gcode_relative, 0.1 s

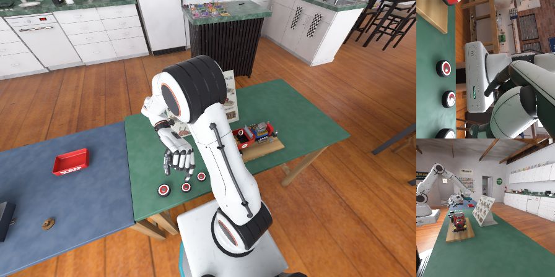R 327 131 117, -58 40 -71, -70 -69 18, 46, tips 21 20 177, 21 113 178, 9 62 105, -14 57 94, -30 56 85. Base. Camera 11 128 733, 56 -24 -79, -39 -92 0

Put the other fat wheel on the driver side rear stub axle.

G91 G1 X1.4 Y16.0 Z-11.0 A1.9 B-0.8 C7.6 S45.8
